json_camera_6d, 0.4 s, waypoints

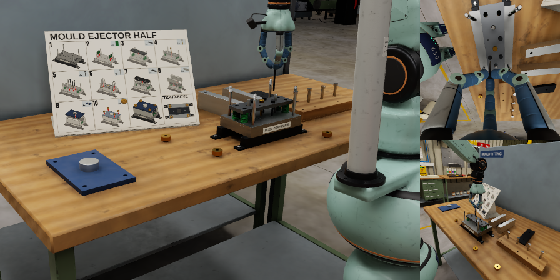R 181 -211 1356, -2 94 34, -4 -34 94, 6, tips 0 -11 145, 10 5 145, -9 5 145. Base. Camera 1380, 4 -94 -35
{"arm": {"position": [0.181, -0.211, 1.356], "rotation": [-0.999, 0.000, -0.046, -0.043, -0.344, 0.938], "gripper": 0.006, "thumb": [0.000, -0.011, 0.145], "index": [0.010, 0.005, 0.145], "middle": [-0.009, 0.005, 0.145]}, "base": [0.000, 0.000, 0.000]}

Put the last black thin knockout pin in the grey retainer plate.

{"arm": {"position": [0.150, -0.182, 1.337], "rotation": [-0.998, 0.004, -0.071, -0.068, -0.336, 0.939], "gripper": 0.000, "thumb": [0.000, 0.003, 0.137], "index": [-0.009, -0.006, 0.133], "middle": [0.009, -0.005, 0.133]}, "base": [0.000, 0.000, 0.000]}
